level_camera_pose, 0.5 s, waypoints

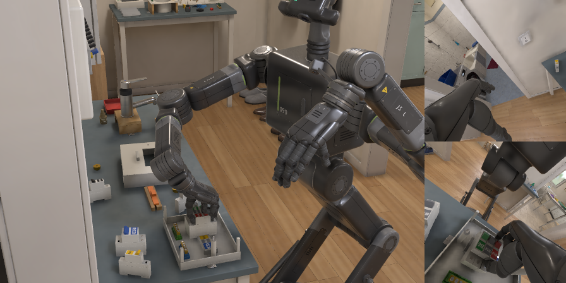R -20 924 1345, -1 100 -1, 96 1 28, 26, tips 15 17 124, 16 71 124, 6 45 62, -10 42 56, -22 42 51. L 180 543 961, 0 100 0, 86 0 51, 96, tips 15 12 123, 21 -106 124, 4 -106 125, -13 -107 122, -28 -104 102. Base. Camera 991, 0 45 89, 100 -1 0
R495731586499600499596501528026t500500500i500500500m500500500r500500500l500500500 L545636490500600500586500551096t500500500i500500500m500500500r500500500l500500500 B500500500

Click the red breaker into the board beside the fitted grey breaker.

R495730586499600500596501528011t501518497i502484497r500501499l501499500 L544636490500600501586500551096
